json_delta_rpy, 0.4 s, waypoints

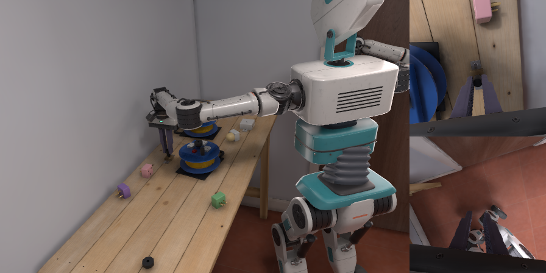R 329 -259 160, 0 0 -100, -87 -50 0, 25. L 347 611 48, 0 0 -100, 59 80 0, 17. Base. Camera -960 733 794, 86 -19 -47, -25 -97 -7

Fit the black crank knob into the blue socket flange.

{"right": {"position": {"x": 0.0, "y": -0.1, "z": 0.0}}, "left": {"position": {"x": 3.1, "y": -3.6, "z": 67.2}, "rotation": {"roll": 0.0, "pitch": 0.1, "yaw": -0.1}, "grip": 0.00}, "base": {"forward": 0.2, "left": -0.1, "turn_left": 0.0}}
